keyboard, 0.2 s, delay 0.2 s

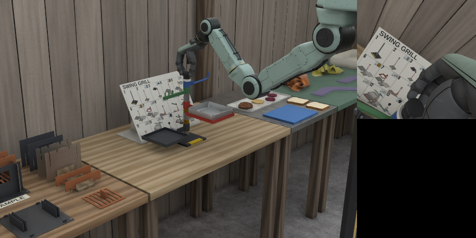R 36 549 2230, -3 100 2, -67 -3 74, 29, tips 17 28 148, 32 75 150, 7 77 150, -13 51 68. Base. Camera 887, 0 33 94, 100 0 0

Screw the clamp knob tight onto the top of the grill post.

> d1 e18 x15 thumb 1 0 0
